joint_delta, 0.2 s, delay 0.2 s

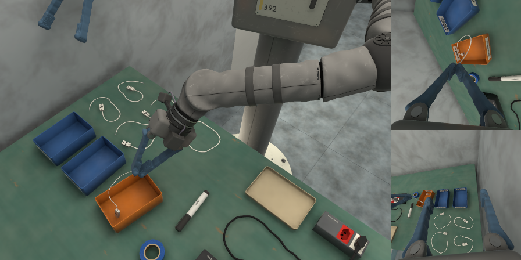R joints 115 -4 92 138 -17 -129 109, 386 -536 323, 79 -11 -60, -22 -97 -11, 124. L joints 96 -3 -109 79 -131 50 -63, 616 -232 164, 51 -46 -73, -29 71 -64, 0. Camera 915 12 810, -56 -19 -80, -33 94 1

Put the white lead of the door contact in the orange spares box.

L453433437321599395224501
